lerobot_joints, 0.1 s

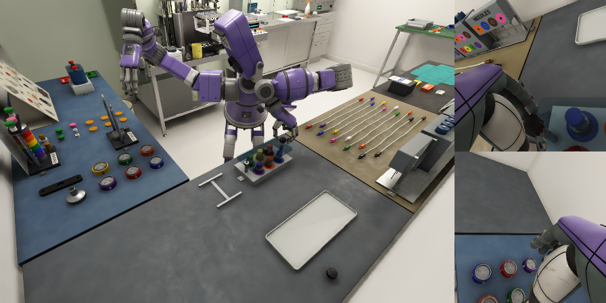R joints 54 118 23 90 -64 90 -169, 402 -418 307, 0 0 -100, 100 0 0, 96, tips 15 -12 123, 21 106 124, 4 106 125, -13 107 122. L joints 166 31 -104 120 110 -115 159, 419 144 102, 0 -1 -100, -20 -98 1, 33, tips 15 -23 124, 24 -71 125, 6 -71 125, -10 -40 66. Torso joints 250. Base. Camera 1198 -40 672, -77 -4 -64, -7 100 1
{"right_j1.pos": 53.9, "right_j2.pos": 118.3, "right_j3.pos": 23.1, "right_j4.pos": 90.3, "right_j5.pos": -63.6, "right_j6.pos": 90.4, "right_j7.pos": -169.0, "right_grip.pos": 100, "right_thumb_x.pos": 14.9, "right_thumb_y.pos": -12.0, "right_thumb_z.pos": 123.1, "right_index_x.pos": 21.1, "right_index_y.pos": 105.7, "right_index_z.pos": 124.2, "right_middle_x.pos": 3.9, "right_middle_y.pos": 106.3, "right_middle_z.pos": 125.3, "right_ring_x.pos": -12.6, "right_ring_y.pos": 106.7, "right_ring_z.pos": 121.6, "left_j1.pos": 165.7, "left_j2.pos": 30.8, "left_j3.pos": -103.9, "left_j4.pos": 120.1, "left_j5.pos": 110.0, "left_j6.pos": -115.0, "left_j7.pos": 158.9, "left_grip.pos": 34, "left_thumb_x.pos": 15.4, "left_thumb_y.pos": -23.2, "left_thumb_z.pos": 124.4, "left_index_x.pos": 23.8, "left_index_y.pos": -70.7, "left_index_z.pos": 125.0, "left_middle_x.pos": 6.4, "left_middle_y.pos": -70.8, "left_middle_z.pos": 125.3, "left_ring_x.pos": -9.8, "left_ring_y.pos": -40.0, "left_ring_z.pos": 65.9, "t1.pos": 250.5, "forward.pos": 0.0, "left.pos": 0.0, "turn_left.pos": 0.0}

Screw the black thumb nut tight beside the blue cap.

{"right_j1.pos": 53.9, "right_j2.pos": 118.2, "right_j3.pos": 23.1, "right_j4.pos": 90.4, "right_j5.pos": -63.7, "right_j6.pos": 90.3, "right_j7.pos": -168.9, "right_grip.pos": 100, "right_thumb_x.pos": 14.9, "right_thumb_y.pos": -12.0, "right_thumb_z.pos": 123.1, "right_index_x.pos": 21.1, "right_index_y.pos": 105.6, "right_index_z.pos": 124.2, "right_middle_x.pos": 3.9, "right_middle_y.pos": 106.3, "right_middle_z.pos": 125.3, "right_ring_x.pos": -12.6, "right_ring_y.pos": 106.7, "right_ring_z.pos": 121.6, "left_j1.pos": 166.0, "left_j2.pos": 29.0, "left_j3.pos": -105.8, "left_j4.pos": 117.0, "left_j5.pos": 113.5, "left_j6.pos": -115.6, "left_j7.pos": 164.6, "left_grip.pos": 34, "left_thumb_x.pos": 15.6, "left_thumb_y.pos": -23.3, "left_thumb_z.pos": 124.4, "left_index_x.pos": 23.8, "left_index_y.pos": -70.8, "left_index_z.pos": 125.0, "left_middle_x.pos": 6.3, "left_middle_y.pos": -70.5, "left_middle_z.pos": 125.3, "left_ring_x.pos": -9.8, "left_ring_y.pos": -40.8, "left_ring_z.pos": 65.2, "t1.pos": 251.1, "forward.pos": 0.0, "left.pos": 0.0, "turn_left.pos": 0.0}
